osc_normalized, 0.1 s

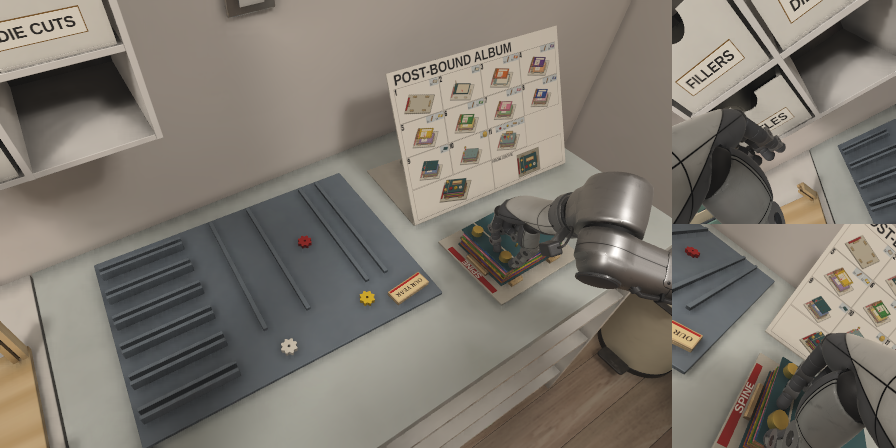R 440 -383 849, -1 0 -100, 97 -23 -1, 13, tips 15 30 134, 17 69 135, 7 49 68, -11 47 60. L 673 251 1166, 0 0 -100, -100 0 0, 104, tips 9 10 133, 25 -112 135, 7 -113 135, -11 -113 131. Base. Camera 253 168 1473, 51 -44 -74, -65 -76 0

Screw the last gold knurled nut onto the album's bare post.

[0.002, -0.001, -0.004, 0.008, -0.007, 0.311, 0.72, 0.000, 0.000, 0.000, 0.000, 0.008, -0.001, 0.000, 0.000, 0.013, 0.000, -0.013, 0.019, 0.001, -0.002, 0.000, 0.000, 0.000, 0.000, -1.00, 0.000, 0.000, 0.000, 0.000, 0.000, 0.000, 0.000, 0.000, 0.000, 0.000, 0.000, 0.000, 0.000, 0.000, 0.000]
